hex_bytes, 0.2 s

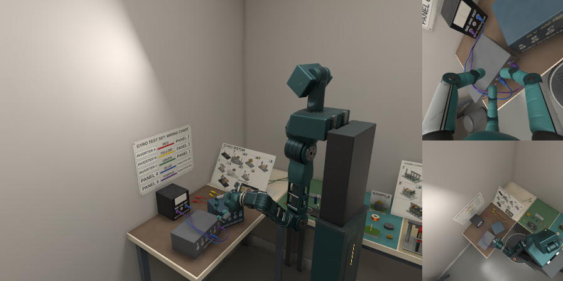R 11 700 1051, -56 72 41, 61 69 -38, 34, tips 0 -25 153, 22 13 152, -22 13 153. Base. Camera 867, -1 31 95, 100 4 0

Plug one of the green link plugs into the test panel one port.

8FF6BD8BB815797A8EC55800800800800800800800800800800800800
